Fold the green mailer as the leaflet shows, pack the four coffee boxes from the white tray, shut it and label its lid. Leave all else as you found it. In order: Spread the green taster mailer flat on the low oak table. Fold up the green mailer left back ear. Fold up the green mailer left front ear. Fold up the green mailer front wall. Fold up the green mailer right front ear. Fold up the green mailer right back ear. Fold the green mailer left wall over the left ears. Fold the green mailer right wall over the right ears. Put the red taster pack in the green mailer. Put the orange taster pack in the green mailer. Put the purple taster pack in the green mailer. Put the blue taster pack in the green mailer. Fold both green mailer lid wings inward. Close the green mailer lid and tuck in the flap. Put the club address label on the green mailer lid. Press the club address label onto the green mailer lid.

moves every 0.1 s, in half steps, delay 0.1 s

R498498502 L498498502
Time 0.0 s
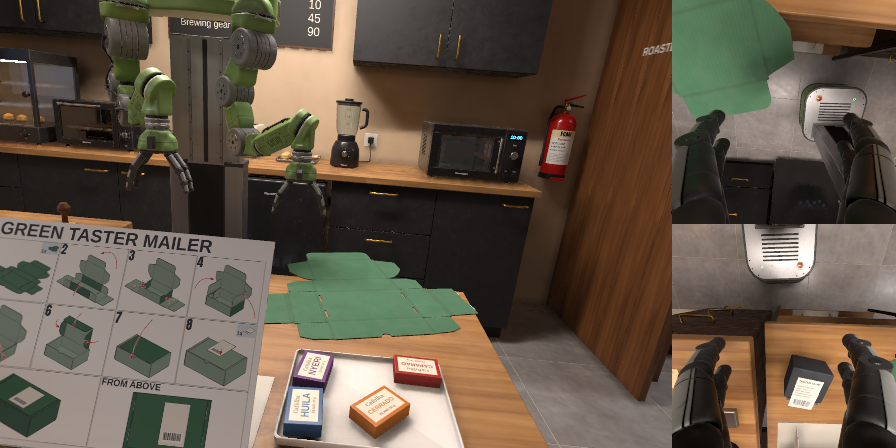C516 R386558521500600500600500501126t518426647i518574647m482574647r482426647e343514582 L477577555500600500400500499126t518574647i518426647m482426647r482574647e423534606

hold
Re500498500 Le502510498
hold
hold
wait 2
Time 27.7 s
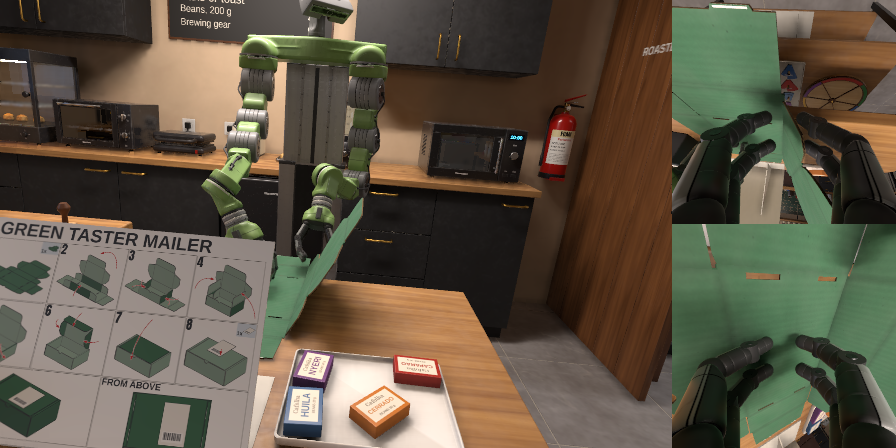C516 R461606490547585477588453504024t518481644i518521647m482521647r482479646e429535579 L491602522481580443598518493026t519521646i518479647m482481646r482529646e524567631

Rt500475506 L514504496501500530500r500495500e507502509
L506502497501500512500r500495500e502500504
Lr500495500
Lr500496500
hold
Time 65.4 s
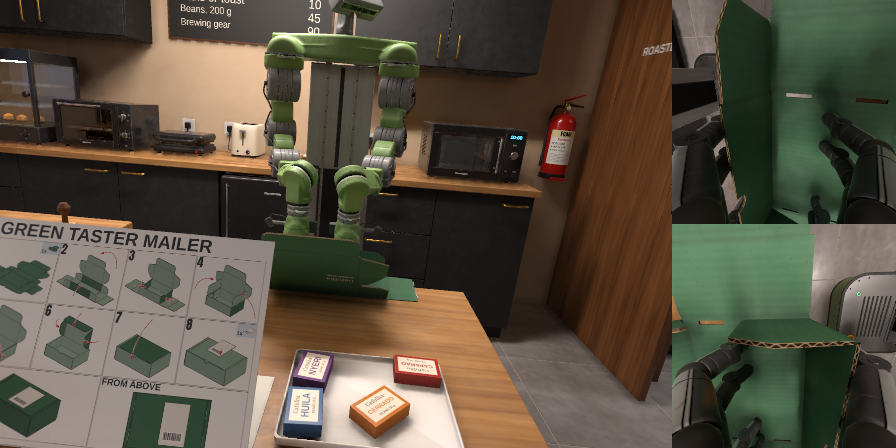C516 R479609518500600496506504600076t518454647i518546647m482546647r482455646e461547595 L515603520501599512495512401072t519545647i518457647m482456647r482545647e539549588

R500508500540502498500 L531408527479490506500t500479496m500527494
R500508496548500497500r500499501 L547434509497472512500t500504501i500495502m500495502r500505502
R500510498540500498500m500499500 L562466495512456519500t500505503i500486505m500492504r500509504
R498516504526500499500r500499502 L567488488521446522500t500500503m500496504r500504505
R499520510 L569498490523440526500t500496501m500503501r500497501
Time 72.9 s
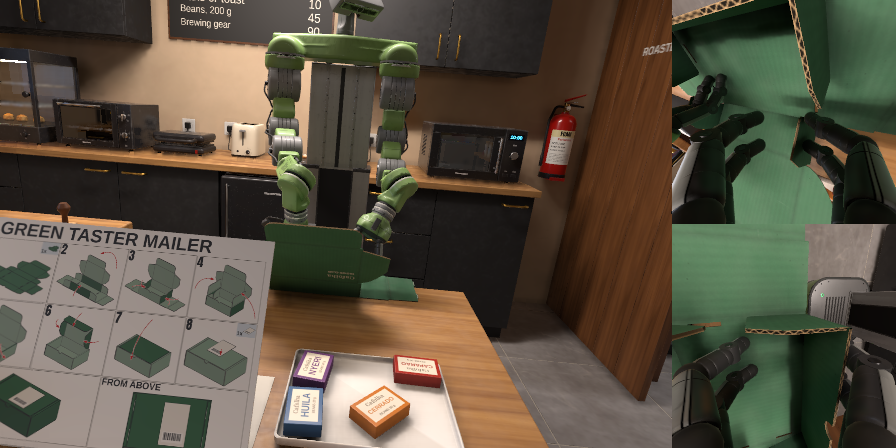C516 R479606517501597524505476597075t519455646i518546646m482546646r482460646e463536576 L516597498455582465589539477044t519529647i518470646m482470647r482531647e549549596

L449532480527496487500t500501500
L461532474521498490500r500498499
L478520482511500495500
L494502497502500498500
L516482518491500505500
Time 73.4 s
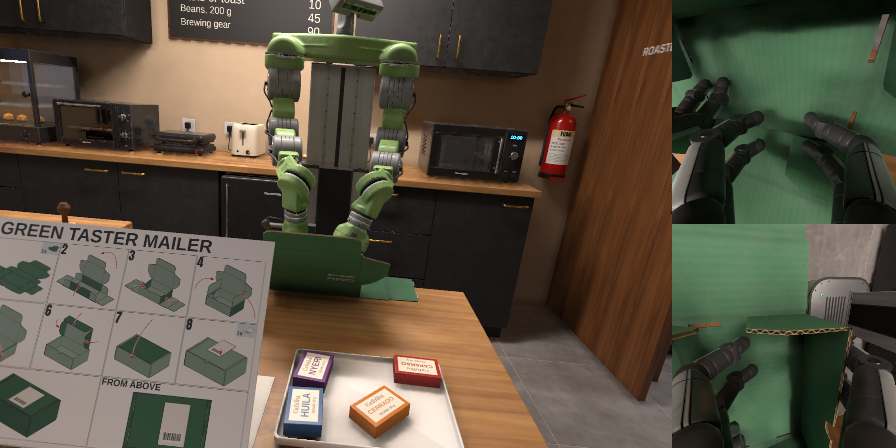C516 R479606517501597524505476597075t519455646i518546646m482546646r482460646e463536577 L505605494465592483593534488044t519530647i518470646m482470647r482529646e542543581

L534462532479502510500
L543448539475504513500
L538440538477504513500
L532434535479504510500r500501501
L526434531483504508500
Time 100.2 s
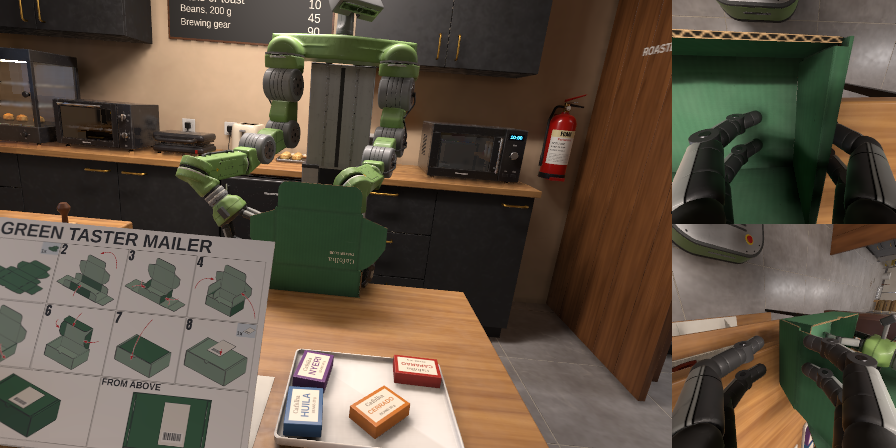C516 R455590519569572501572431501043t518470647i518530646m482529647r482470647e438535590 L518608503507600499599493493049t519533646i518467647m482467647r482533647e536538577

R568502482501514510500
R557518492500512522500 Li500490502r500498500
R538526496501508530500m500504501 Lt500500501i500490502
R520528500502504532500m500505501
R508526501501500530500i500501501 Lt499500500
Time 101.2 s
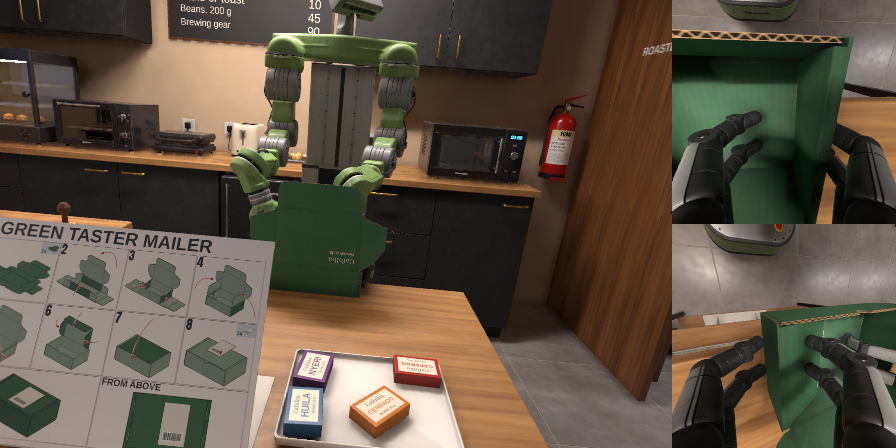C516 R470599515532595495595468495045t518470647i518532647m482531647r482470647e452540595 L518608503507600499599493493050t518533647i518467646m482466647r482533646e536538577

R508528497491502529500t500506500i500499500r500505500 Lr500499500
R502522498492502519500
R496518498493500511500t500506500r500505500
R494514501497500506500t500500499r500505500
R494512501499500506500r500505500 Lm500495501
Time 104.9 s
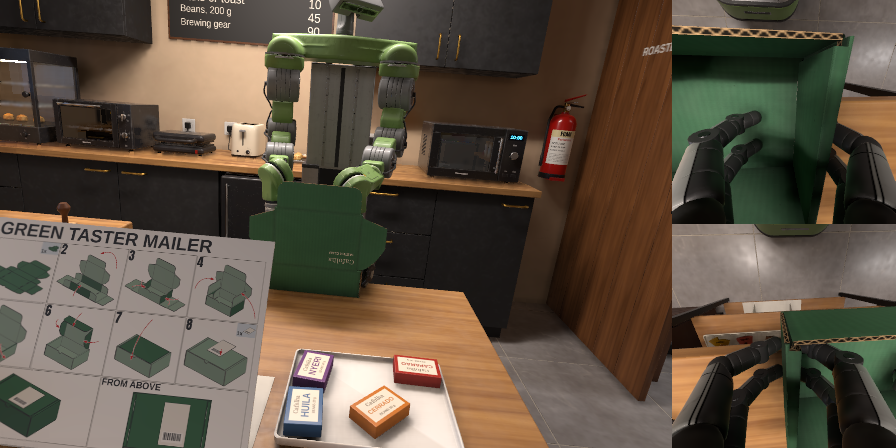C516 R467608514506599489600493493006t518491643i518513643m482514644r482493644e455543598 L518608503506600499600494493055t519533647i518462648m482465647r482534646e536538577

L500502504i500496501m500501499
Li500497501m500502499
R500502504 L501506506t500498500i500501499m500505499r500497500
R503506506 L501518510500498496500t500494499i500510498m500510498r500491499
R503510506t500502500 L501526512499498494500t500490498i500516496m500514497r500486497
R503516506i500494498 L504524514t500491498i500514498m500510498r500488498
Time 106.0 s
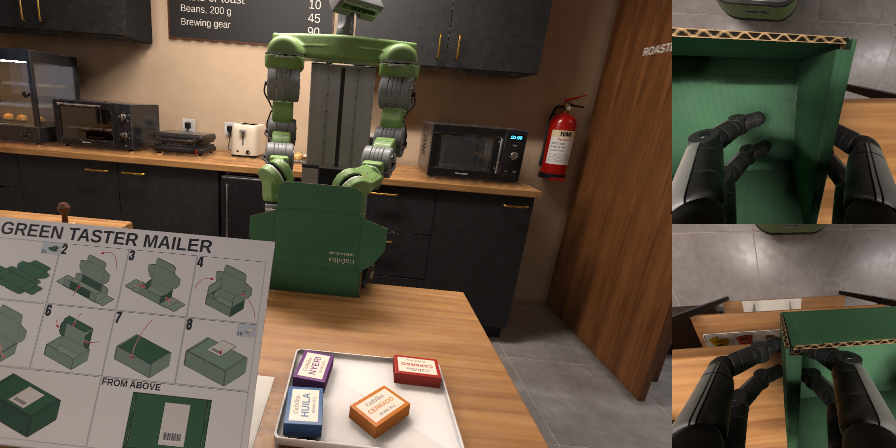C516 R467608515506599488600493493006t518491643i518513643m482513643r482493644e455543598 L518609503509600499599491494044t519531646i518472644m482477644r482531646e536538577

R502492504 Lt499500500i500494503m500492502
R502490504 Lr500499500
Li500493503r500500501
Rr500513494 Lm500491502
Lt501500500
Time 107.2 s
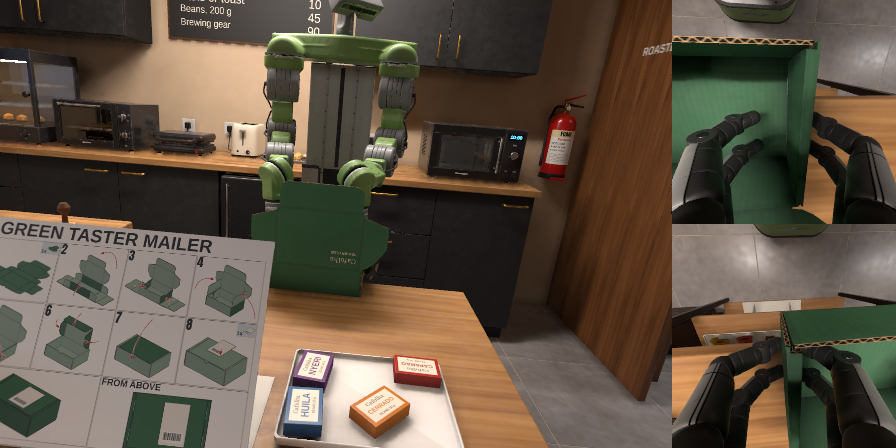C516 R467607515506599489600493494003t518493642i518512643m482513643r482494644e455543599 L521601503507600499600493494052t519533647i518466647m482467646r482533646e538537579

R500494504 L532408496499524510500t500495500i500505500m500505500r500495500
R500484502 L536434498499530506500t500495500i500505500m500504500r500495500
R500474500500500498500 L538452498496532502500i500505500m500504500r500496500
R498468500 L536462500496532500500t500498500i500503500
R498468502500500498500 L536464500496530500500t500491498i500513497m500513497r500487497
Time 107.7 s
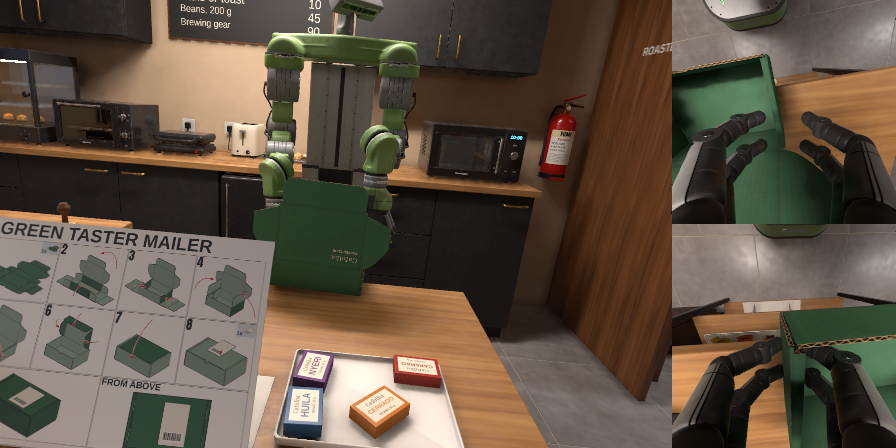C516 R467603515507599489600492494003t518493642i518512643m482513643r482494644e455541599 L530580502499600496596500471036t519526647i518473646m482474646r482526646e544530580

R498468502 L536464500496530500500t500499500i500501500m500500501r500499500
R498470502500500496500 L536464502496532500500m500499501
R498470500 L536464500494532501500t500504501
R496470498 L536466500494530501500i500498501
R487474495500500498500 L536464500496530500500
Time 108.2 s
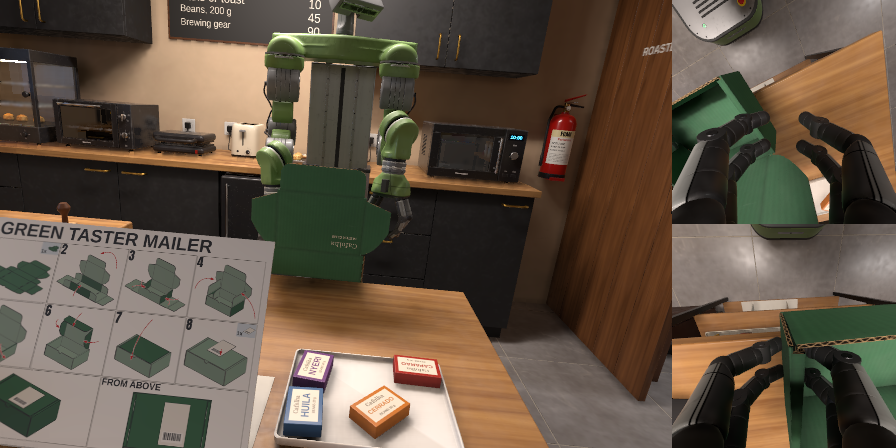C516 R467595515509599489599491494003t518493642i518512643m482513643r482494644e455539598 L539571501496600492583499445033t519524646i518475646m482476647r482524646e548529581

R481478492 L534464500496530500500
R477480489500500496500 L534464500496530500500
R472478485 L532468500496528500500
R455472479500498498500 L518482500
R449472476500498498500
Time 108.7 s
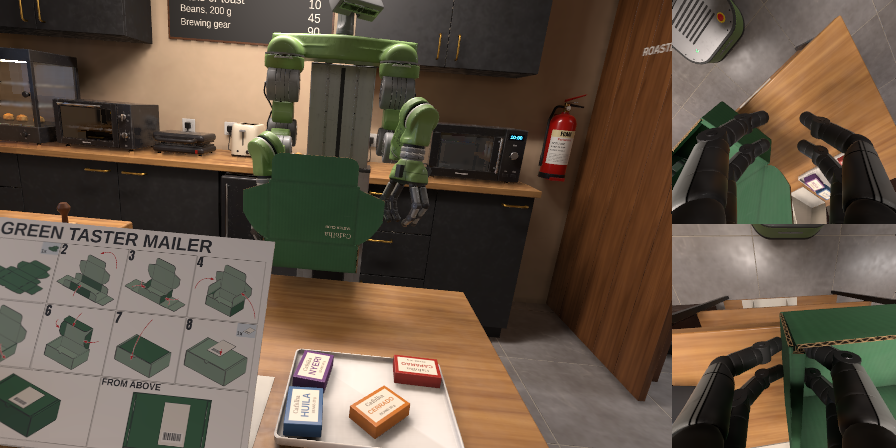C516 R461589511511599489599489494003t518493642i518512643m482513643r482494644e452536594 L548562501493599490566497425033t519525646i518475647m482476647r482524646e551526580

R466482484 L498500502500500500500
hold
hold
hold
Rt500521487
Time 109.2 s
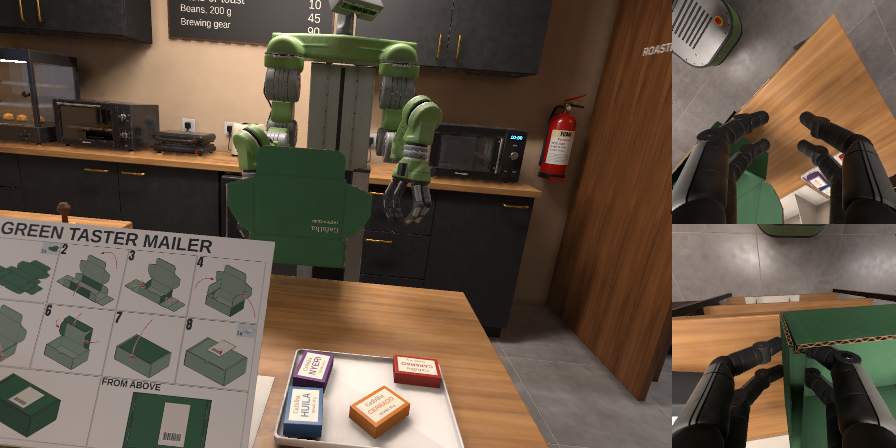C516 R455587508511599490599488495003t518493642i518512643m482513643r482494644e451534592 L548562501493599490566497425033t519525646i518475647m482476647r482524646e551526580

L500498502
R500496502
hold
hold
R500498504
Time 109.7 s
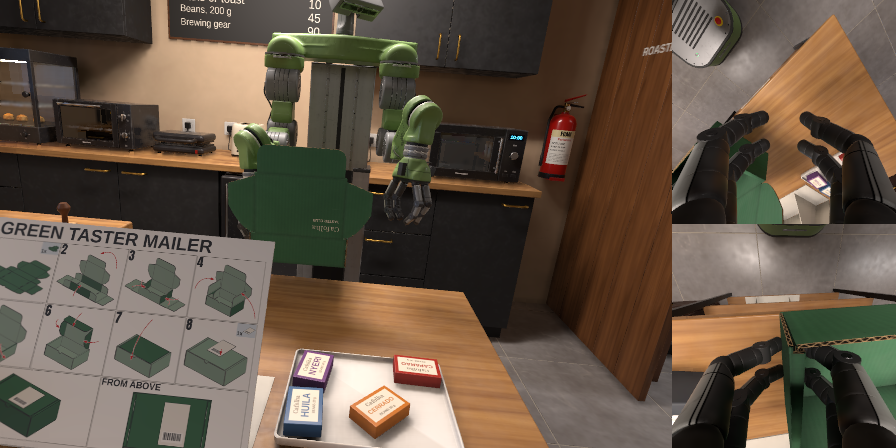C516 R455586508511599489599488495003t518493642i518512643m482513643r482494644e451534592 L548562501493599490566497425033t519525646i518475647m482476647r482524646e551526580

hold
hold
B500501499
B500504497
B499507495
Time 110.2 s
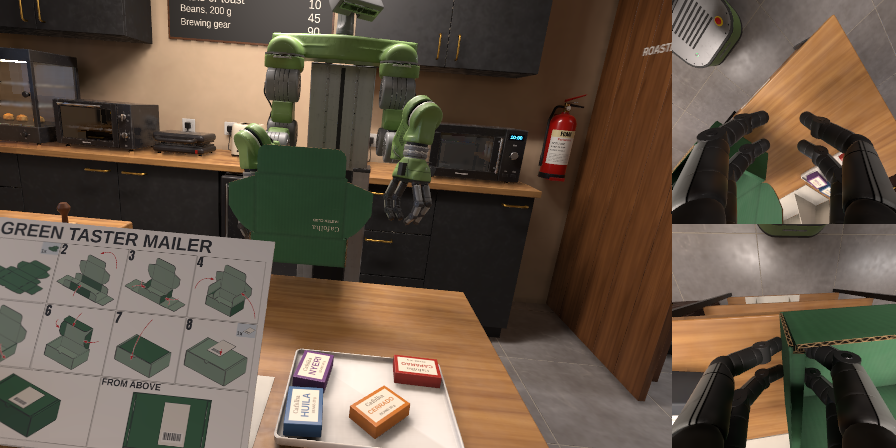C516 R455586509511599489599488494003t518493642i518512643m482513643r482494644e451534592 L548562501493599490566497425033t519525646i518475647m482476647r482524646e552526580

B499510492
Ri500464475m500461472 B499514489
B499518486
B499521483
B499524481
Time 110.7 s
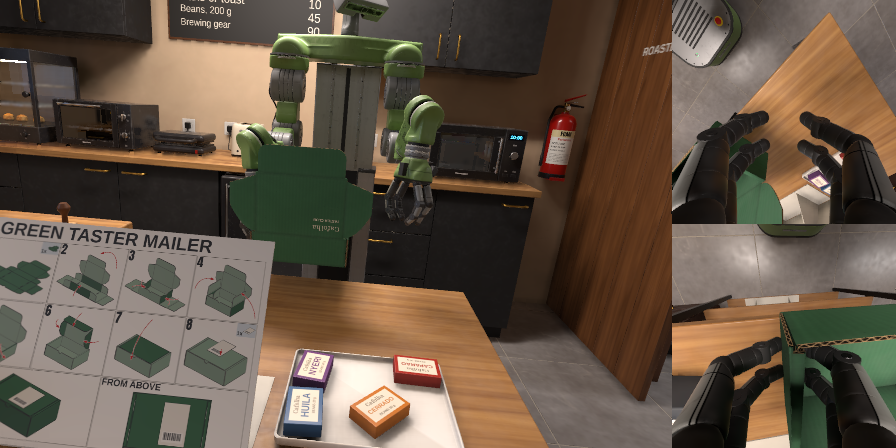C516 R457586511511599489599488491003t518493642i518512643m482513643r482494644e457534595 L549562499493599490563497423033t519525646i518475647m482476647r482524646e557526578

B499527478
B498531476
B498534473
B498537471
B498540468
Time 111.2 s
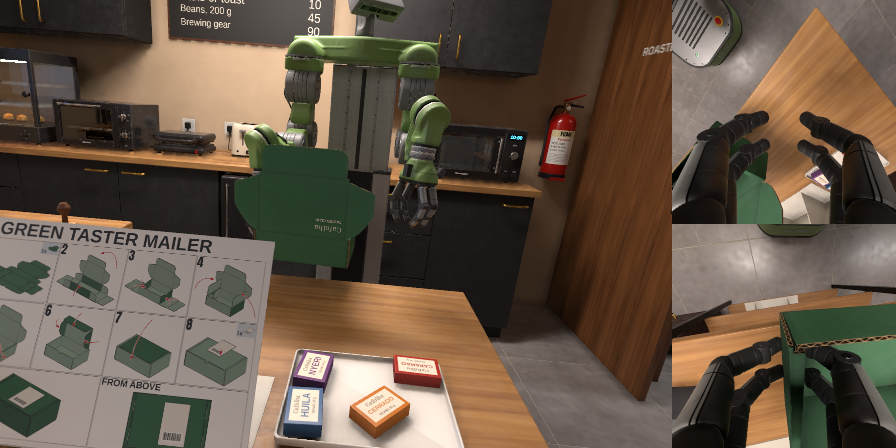C516 R461586515510599488598488482003t518493642i518512643m482513643r482494644e469534598 L552562495492599491556497417033t519525646i518475647m482476647r482524646e566526573

B498543465
B498546463
B498548462
B498551460
Rt500520488 B498554458
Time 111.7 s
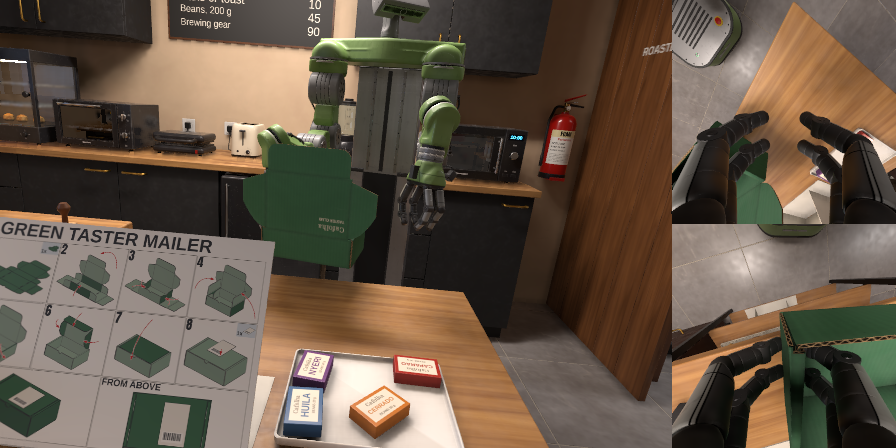C516 R468586520508599487595488470003t518493642i518512643m482513643r482494644e487534602 L555562489491599492545497411033t519525646i518475647m482476647r482524646e580526564

B498556455
B498557454
B498560452
B498563450
B499565448
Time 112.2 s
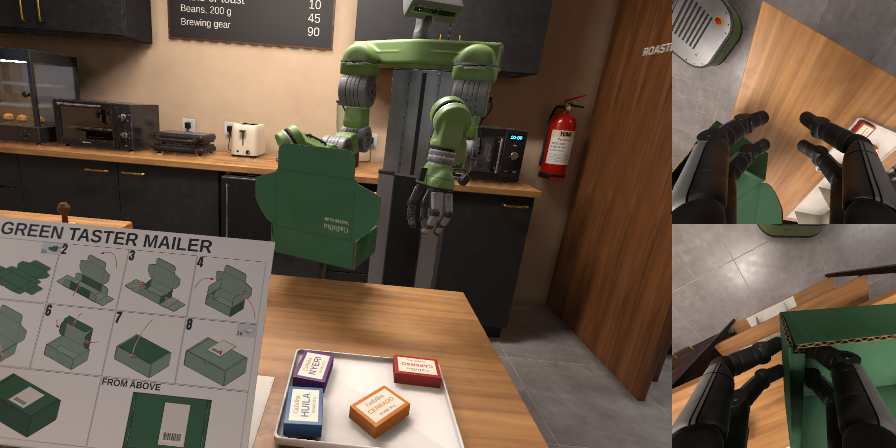C516 R477586526506599486588488454003t518493642i518512643m482513643r482494644e510534604 L558562481489599493530497405033t519525646i518475647m482476647r482524646e595526550

B499566447
B498567447
B498569446
B498570444
B498571443
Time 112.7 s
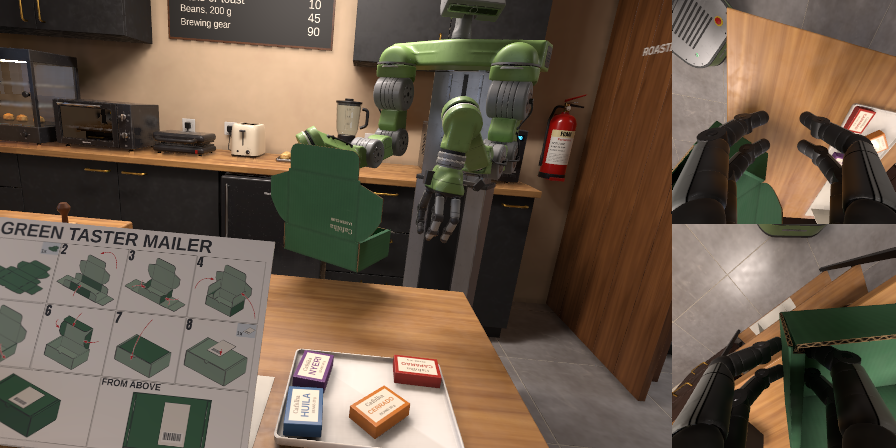C516 R489586530503599485578488438003t518493642i518512643m482513643r482494644e537534600 L560562470488599496511497401033t519525646i518475647m482476647r482524646e610526530

B498572443
B499573442
B499574441
B498574441
B498574441
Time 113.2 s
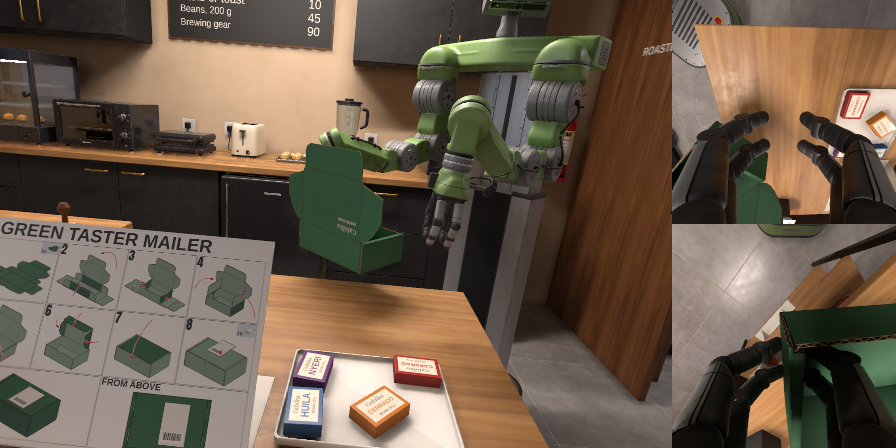C516 R503586532500599485563488423003t518493642i518512643m482513643r482494644e564534591 L559562459488599498490497401033t519525646i518475647m482476647r482524646e621526507

R502498502498500500500 B499574441
B499575440
B498575440
B498574441
B498574442
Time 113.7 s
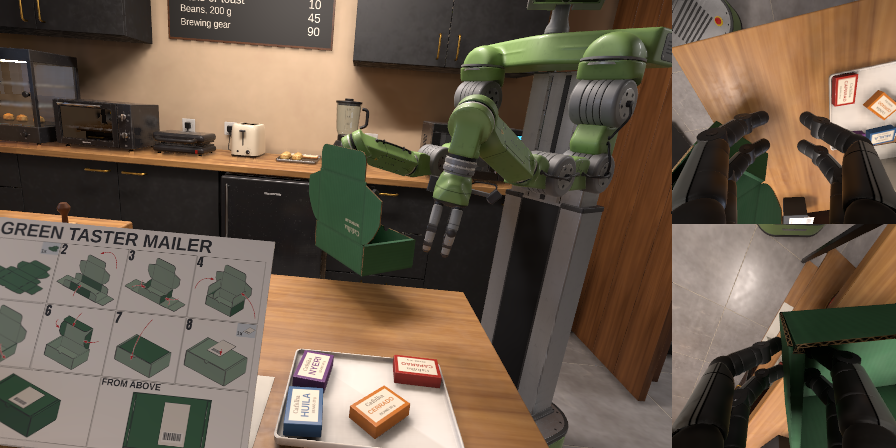C516 R517586531496599485545488411003t518493642i518512643m482513643r482494644e589534575 L556562447487599501468497405033t519525646i518475647m482476647r482524646e627526481

Rt500520489m500461471 B498573442
B498572443
B499570444
B499570444
B498568446
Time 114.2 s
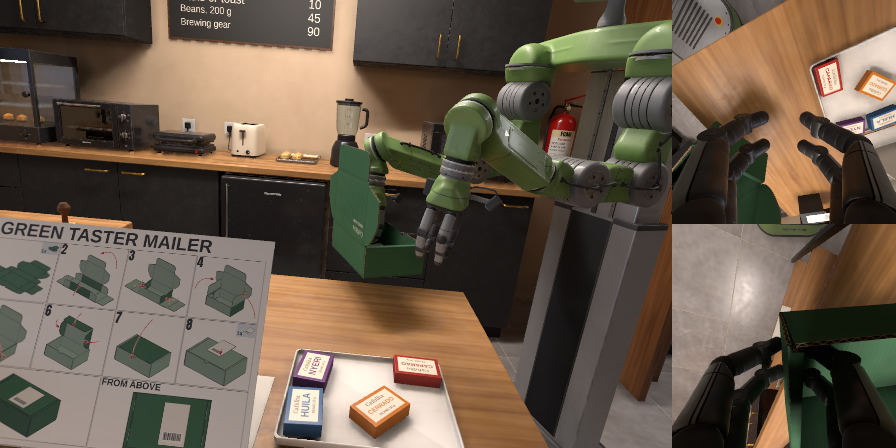C516 R529586528493599485528488405003t518493642i518512643m482513643r482494644e606534560 L552562438488599503451497413033t519525646i518475647m482476647r482524646e628526461

B498567447
B498566448
B498564449
B498562450
B499560452
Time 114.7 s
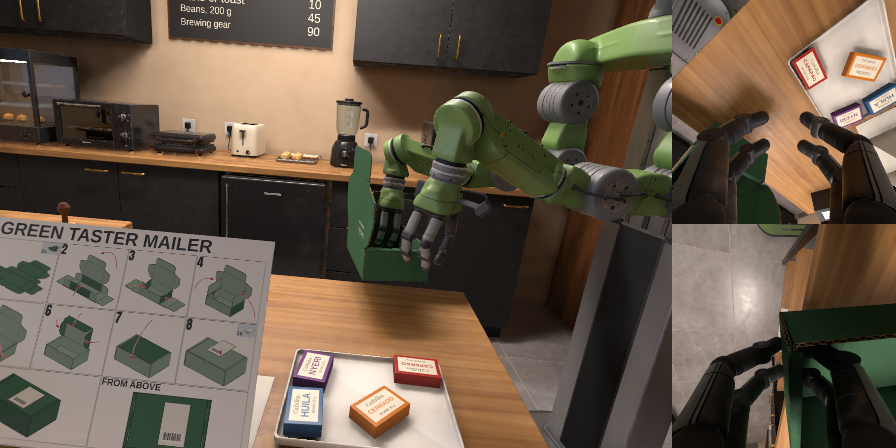C516 R542586522490599487507488401003t518493643i518512643m482513643r482494644e625534535 L545562429489599506434497425033t519525646i518475647m482476647r482524646e623526433

B498558454
B498555456
B498553458
B498551460
B498548462
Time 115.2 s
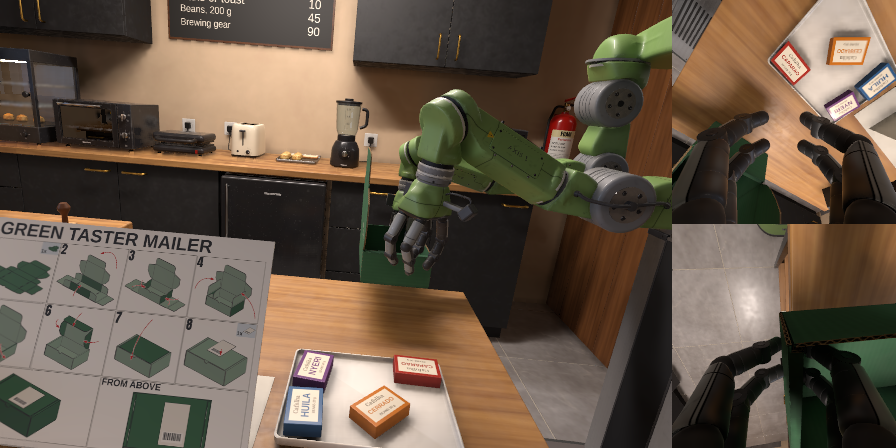C516 R550586515488599489491488401003t518493643i518512643m482513643r482494644e634534515 L538562423490599508423497437033t519525646i518475647m482476647r482524646e616526415

B498545464
B498543466
B498540468
B498537470
B498533473
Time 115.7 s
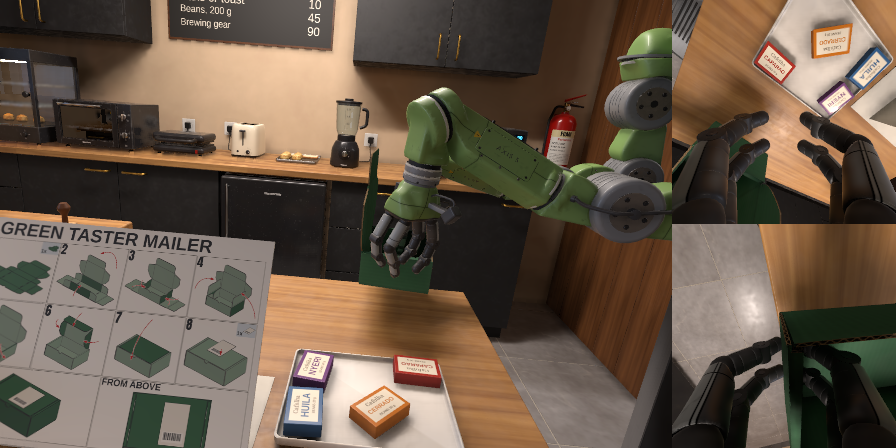C516 R555586509487599491478488403003t518493643i518512643m482513643r482494644e639534499 L532562419491599509415497447033t519525646i518475647m482476647r482524646e609526402

B499530476
B499527479
B499524481
B499521483
B499517486
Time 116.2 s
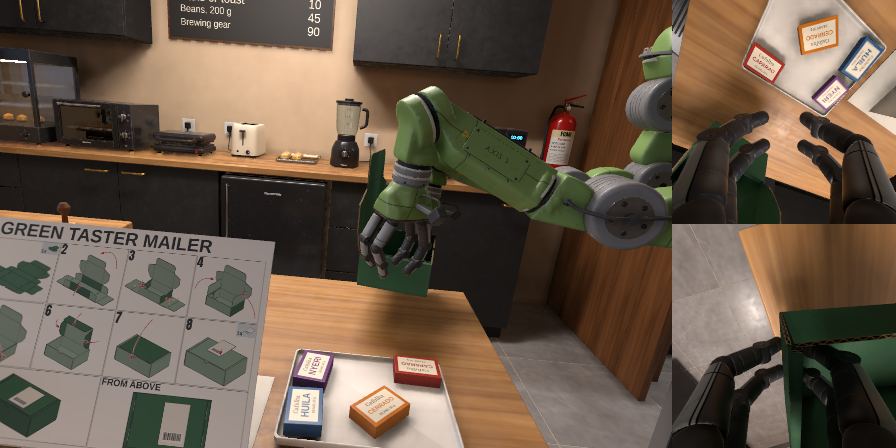C516 R558586505487599492471488405003t518493643i518512643m482513643r482494644e641534490 L529562418492599509412497453033t519525646i518475647m482476647r482524646e605526396

B499514489
B499510492
B499507495
B500503497
hold
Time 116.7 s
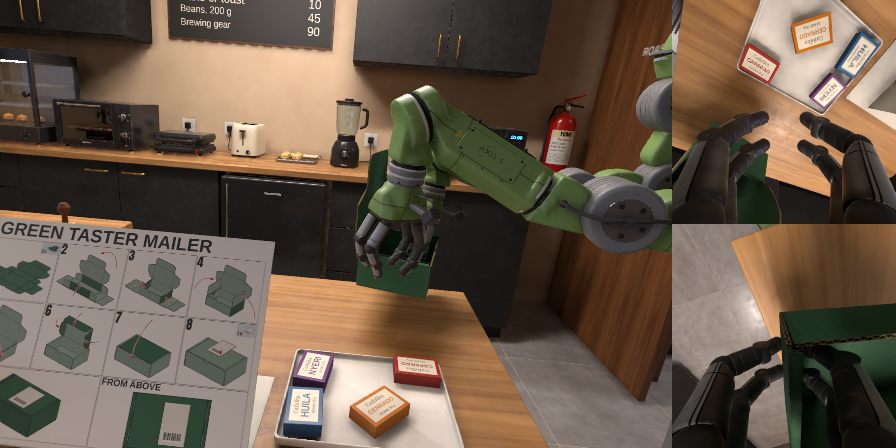C516 R560586503486599492468488406003t518493643i518512643m482513643r482494644e642534485 L527562416492599510410497457033t519525646i518475647m482476647r482524646e602526392

hold
hold
hold
hold
R505498487
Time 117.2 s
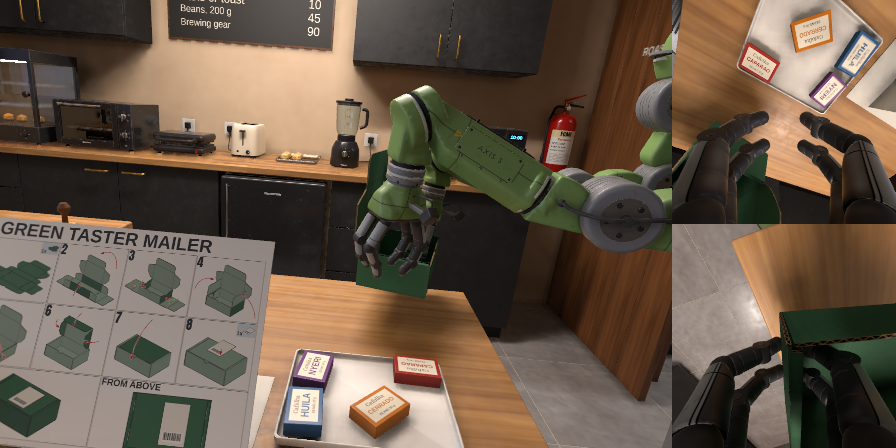C516 R560586504486599492467488406003t518493643i518512643m482513643r482494644e642534485 L527562417492599510410497457033t519525646i518475647m482476647r482524646e602526392

R506498479
hold
R504498496
R502498500
hold
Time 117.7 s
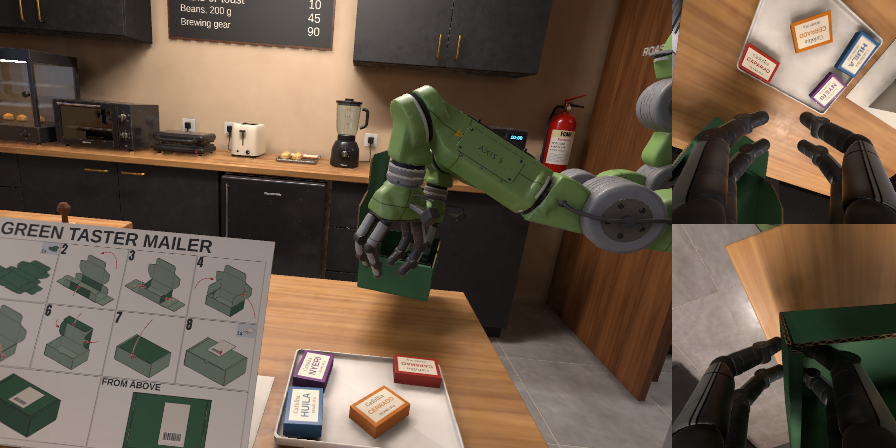C516 R560586501486599492468488406003t518493643i518512643m482513643r482494644e643535484 L527562417492599510410497457033t519525646i518475647m482476647r482524646e602526392

L502500500
R502508500e498510500 L502508500e498510500
R502524500e498526500 L502524500e498526500
R502542500e498540500 L502542500e498542500
R502550500e498546500 L502550500e498548500
R502550500e498548500 L502550500e498550500
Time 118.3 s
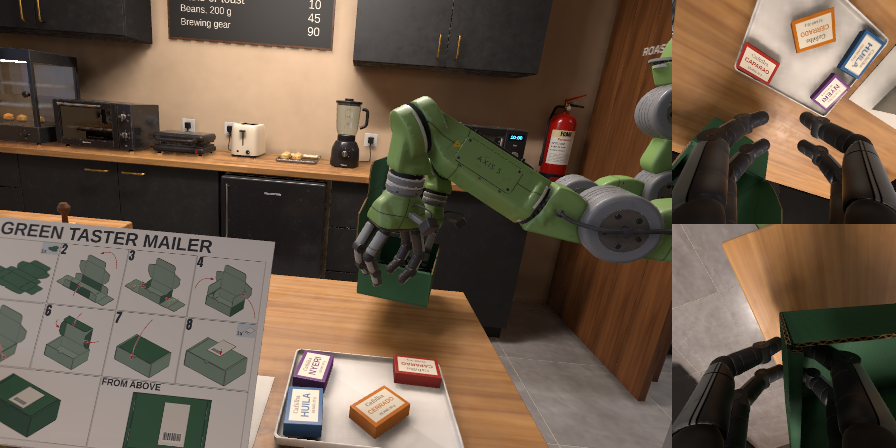C516 R560593501486599492467488406003t518493643i518512643m482513643r482494644e643542484 L527569417492599510410497457033t519525646i518475647m482476647r482524646e602534392

R502544500m499461470e498548500 L504544500e498546500
R502530500e498540500 L504530500e496536500
L502514500
hold
hold
